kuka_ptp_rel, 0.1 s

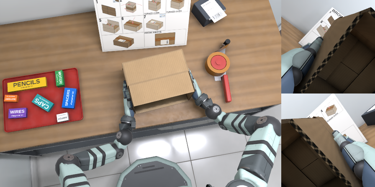R joints 67 46 43 85 -67 7 -12, 543 -170 103, 35 94 0, 94 -35 2, 26, tips 47 88 62, 23 122 79, 4 131 83, -15 124 79. L joints 47 27 70 91 -65 26 -45, 524 -2 94, 51 -86 -2, -86 -51 0, 25, tips 46 -88 61, 22 -122 80, 4 -129 85, -15 -122 82. Torso joints 782. Base. Camera 231 59 1222, 25 -5 -97, -18 -98 1

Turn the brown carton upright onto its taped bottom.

R: GRIP(23.9)
R: SET_index({index_x 0.1, index_y 0.1, index_z 1.3})
L: GRIP(24.8)
L: SET_thumb({thumb_x 1.8, thumb_y 0.7, thumb_z 0.5})
